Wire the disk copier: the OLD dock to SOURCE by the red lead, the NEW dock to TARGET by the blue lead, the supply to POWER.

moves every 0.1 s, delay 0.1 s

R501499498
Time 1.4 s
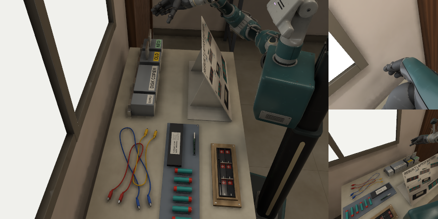C545 R496666556430553452447506585096t515488623i521606624m504606625r487607622l472604602e592698589

hold
Ri501500500r500489501l500498501
Ri502500500m501500500r500458494l502476507
Ri502500500m502500500r502437467l506446496
Rm502500500r503450448l507440468
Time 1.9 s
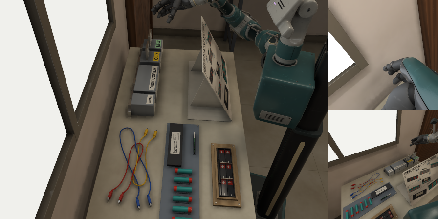C545 R496665555430553452447506585096t515488623i523605624m505606625r488561613l474575609e592698589

Rl505463455
Rl501490465
Rl500500486
Rr500501495l500501494
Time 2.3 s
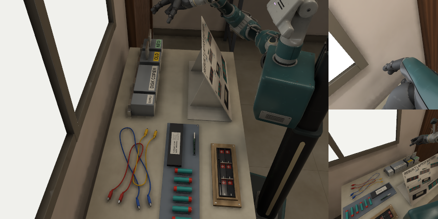C545 R496666555430553452447506585096t515488623i523606624m506606625r490539571l478538563e592698589

R500498499
R500493499e502494500
R500486498e502487500
R501479498e503480500
